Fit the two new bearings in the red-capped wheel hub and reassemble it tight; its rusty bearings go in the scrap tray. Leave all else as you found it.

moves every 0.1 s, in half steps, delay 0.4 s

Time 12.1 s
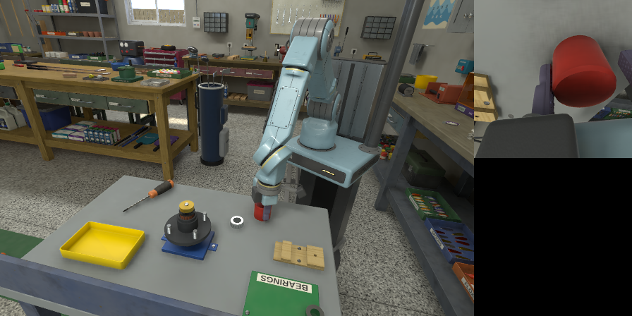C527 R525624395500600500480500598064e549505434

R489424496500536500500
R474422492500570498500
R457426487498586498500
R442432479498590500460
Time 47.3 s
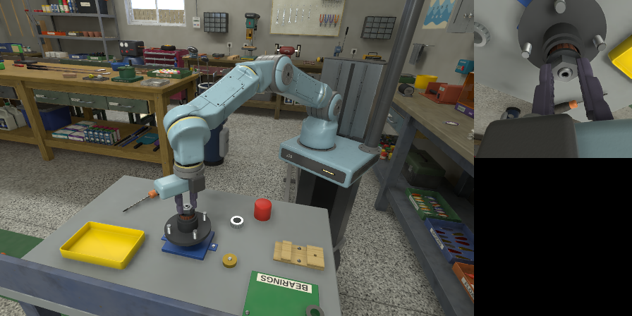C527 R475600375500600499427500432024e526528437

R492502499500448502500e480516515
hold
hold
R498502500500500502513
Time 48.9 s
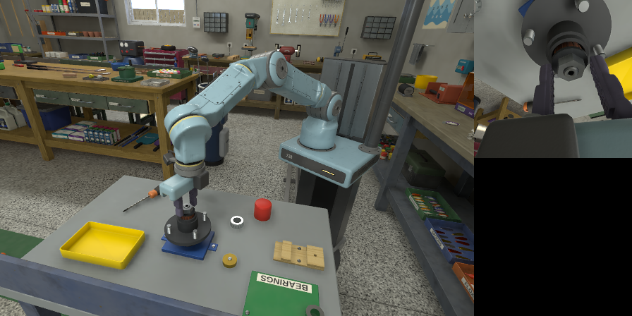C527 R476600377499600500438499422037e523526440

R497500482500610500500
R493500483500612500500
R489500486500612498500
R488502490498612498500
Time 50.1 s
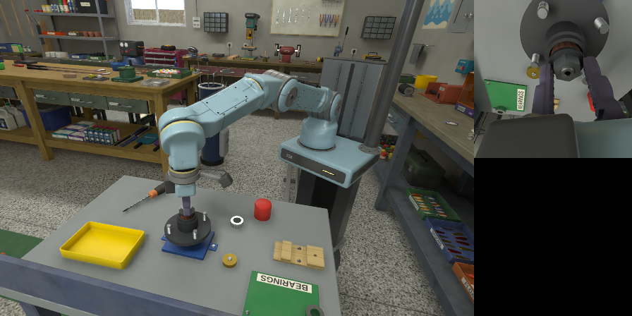C527 R474600370500600501481499598026e529538429

R506500501500440500500
R509500505500406500500
R509500507500394500500
R508500509500392500500
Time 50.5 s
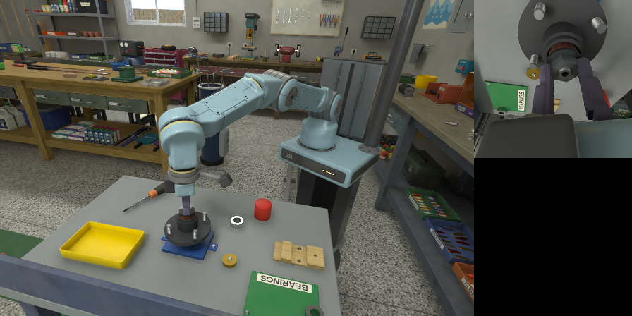C527 R474600370500600501481499598024e529538429

R506500511500392500500
R504500512500394502500
R502500512502394502500
R498500512502394502500
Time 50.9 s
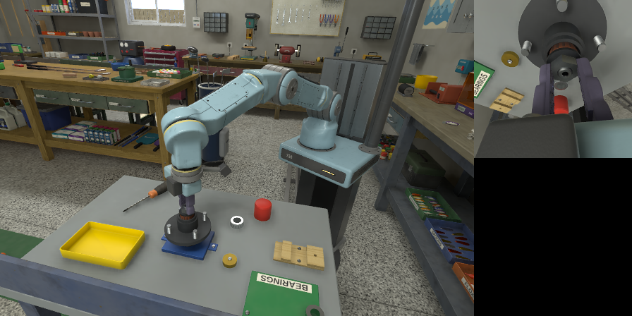C527 R475600371500600500429500571024e529533431

R496500511500396502500
R493500509500396502500
R493500507500398502500
R491500506500400502500
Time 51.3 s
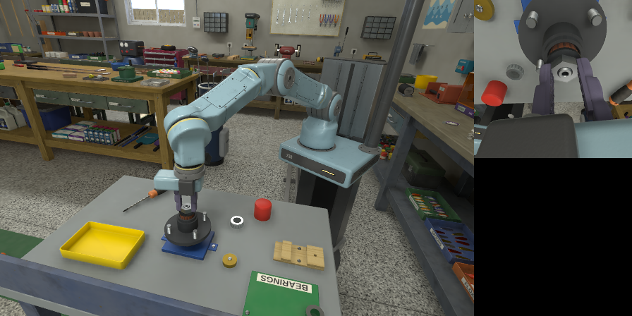C527 R476600373500600500400500496024e527529435

R491500506500404502500
R488500504500402502500
R490502502500402502500e478514516
R490502500500420502500e477518518
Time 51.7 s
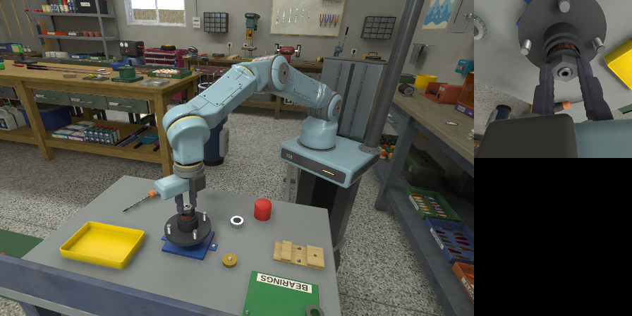C527 R475600375501600500433500426024e524528438

R494502499498460502500e486510511
R498502498498490502500
hold
hold
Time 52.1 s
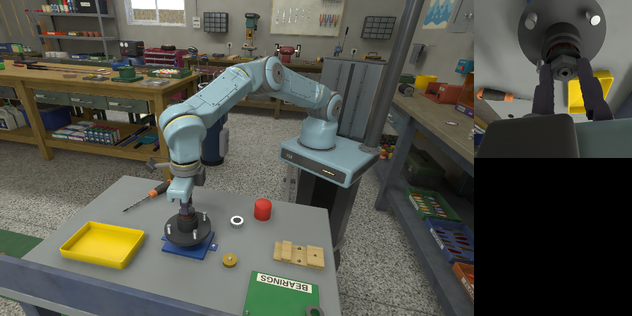C527 R473600376501600500500500400024e520531441

R499502504500500500513
R497502509500508500500
R504502510498540502500e510474500
R511498504498574502500e525466490
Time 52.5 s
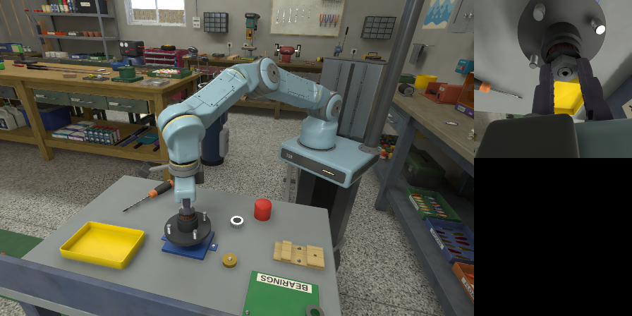C527 R473600376500600500519500402024e518532442

R516496499500592500500e526474486
R513498496500598498500
R513500492498598500500
R513500490500598500500
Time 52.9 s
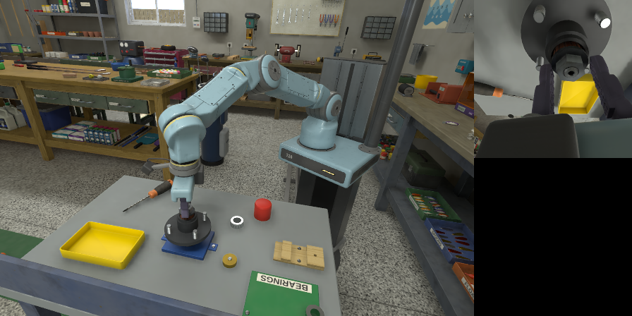C527 R473600377500600499498499400037e519530443

R512500488500602500500
R508500485500604500500
R505498483498604500500
R501500484498606500500
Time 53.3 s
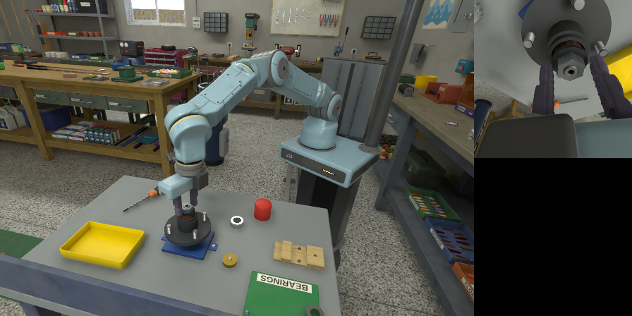C527 R476600376500600500431499428037e524526440

R497500484500610498500
R495502483500612498500
R491500485500612500500
R488500490500612500500
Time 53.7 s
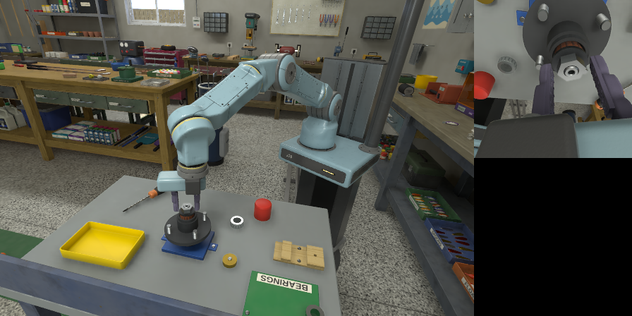C527 R478600373499600500400499498037e528527435

R483500495500612498500
R486502500500594498463
R492500501500548500500
hold
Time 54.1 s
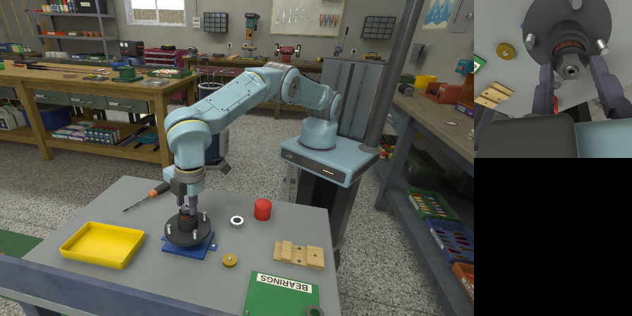C527 R476600370499600500433499574037e530532430

hold
hold
hold
R502500498498482500500
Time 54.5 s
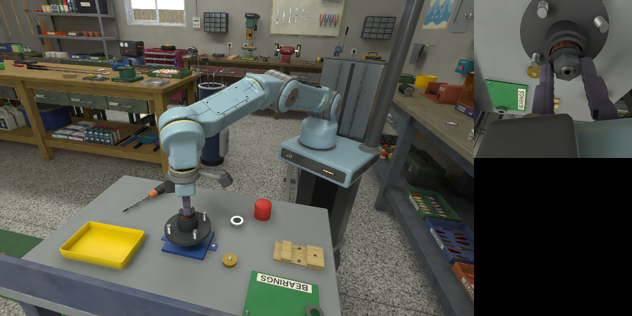C527 R474600370500600501481499598026e529538428

R506500501500440500500
R509500505500406500500
R509500507500394500500
R508500509500394500500
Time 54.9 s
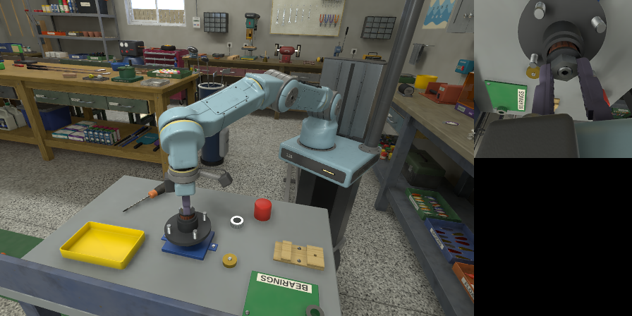C527 R474600370500600501479499598024e529538428

R506500509500394500500
R504502510500392502500
R502502510500394502500
R498502511500394502500
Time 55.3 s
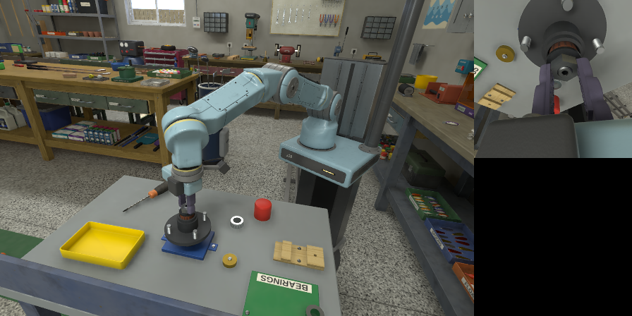C527 R475600371500600500422500563024e529533430

R496502511500394502500
R493502509500396502500
R493502507500398502500
R491502506500400502500
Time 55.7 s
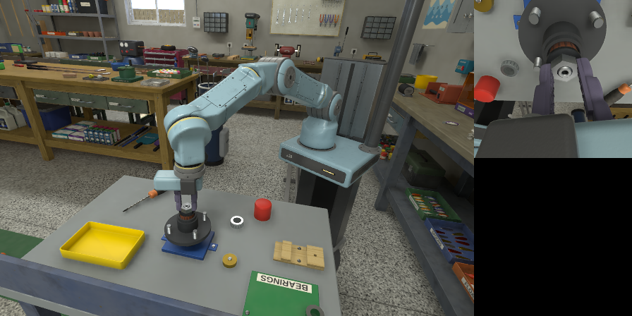C527 R476600373500600500401500487024e527529434

R490502504500402502500
R490502502500404502500
R490502500500404502500e482516513
R492502499500420502500e477518518
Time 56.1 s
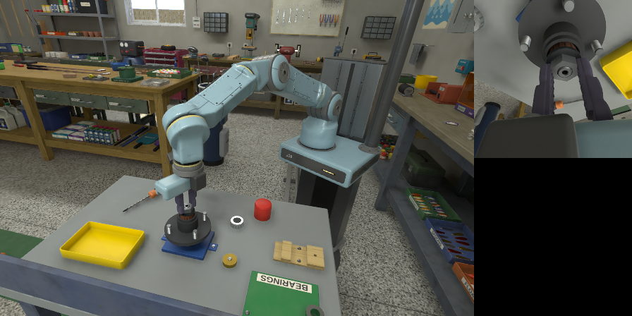C527 R475600375500600500440500420024e524528438

R496502499500460502500
hold
hold
R499502504500500502513
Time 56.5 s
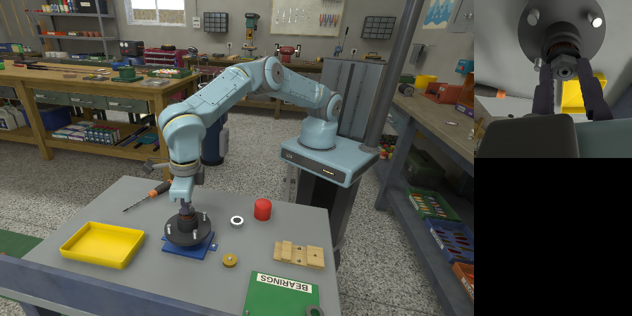C527 R473600376501600500508500400024e520530440

R499502508500506500500
R505500507498542500500e515476495
R511498504498578500500e528468487
R514498500500594500500
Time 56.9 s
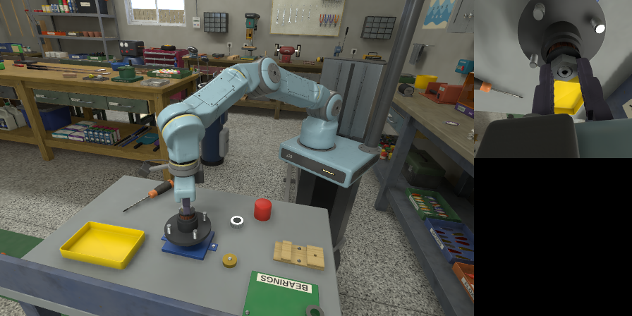C527 R473600376500600500518500402024e519532442

R512500496500598500500
R513500494500598500500
R514498489500600500500
R510500488500602500500
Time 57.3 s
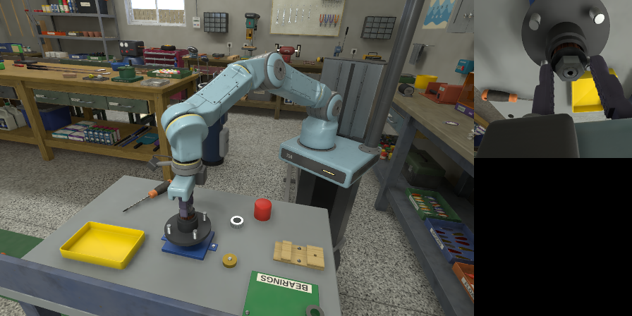C527 R474600377500600499479499402037e522528441

R506500485498604500500
R503500483498606500500
R501500484500608498500
R499500482500610498500
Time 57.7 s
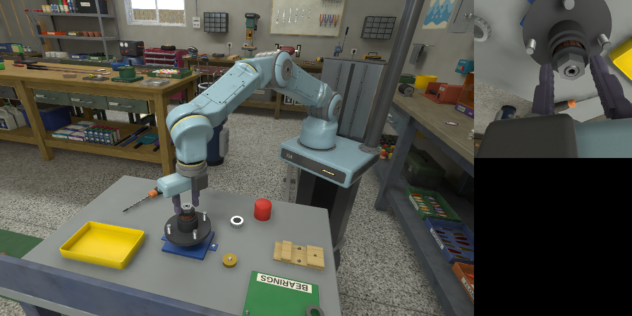C527 R477600376500600500417500444037e526525438

R493500483500610500500
R491500485500612500500
R488502490500612498500
R485500496500610498500
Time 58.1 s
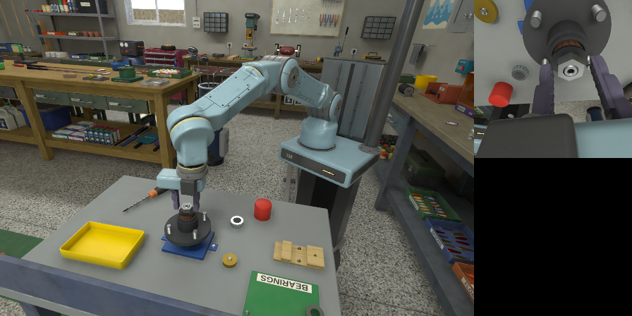C527 R477600372500600500402500522037e529528433

R486500500500590500463
R492500501500544500500
hold
R500500500
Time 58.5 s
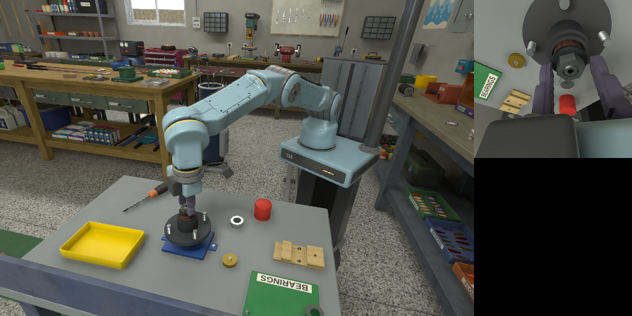C527 R475600369500600500452500588037e531535429

hold
hold
R502500498500478500500
R506500501500436500500
